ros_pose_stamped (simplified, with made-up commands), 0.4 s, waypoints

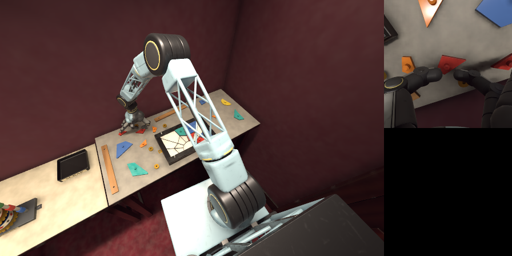R 743 255 888, 0 1 -100, 35 94 1, 20, tips 0 -23 157, 30 125 157, 0 20 160, -30 124 157. Base. Head -24 52. Camera 9 173 1705, 57 -25 -79, -40 -92 0
pose: {position: {x: 0.7435, y: 0.2549, z: 0.8882}, orientation: {x: 0.178, y: 0.984, z: 0.005, w: 0.000}}
gripper: {position: 0.0198}
thumb: {thumb_x: 0.0000, thumb_y: -0.0227, thumb_z: 0.1575}
index: {index_x: 0.0303, index_y: 0.1249, index_z: 0.1568}
middle: {middle_x: 0.0000, middle_y: 0.0204, middle_z: 0.1598}
ring: {ring_x: -0.0303, ring_y: 0.1243, ring_z: 0.1567}
base: {forward: 0.0000, left: 0.0000, turn_left: 0.000}
head: {pan: -0.412, tilt: 0.905}

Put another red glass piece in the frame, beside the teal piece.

pose: {position: {x: 0.7439, y: 0.2531, z: 0.8614}, orientation: {x: 0.178, y: 0.984, z: 0.005, w: 0.000}}
gripper: {position: 0.0197}
thumb: {thumb_x: 0.0000, thumb_y: -0.0225, thumb_z: 0.1576}
index: {index_x: 0.0303, index_y: 0.1252, index_z: 0.1567}
middle: {middle_x: 0.0000, middle_y: 0.0203, middle_z: 0.1599}
ring: {ring_x: -0.0303, ring_y: 0.1244, ring_z: 0.1566}
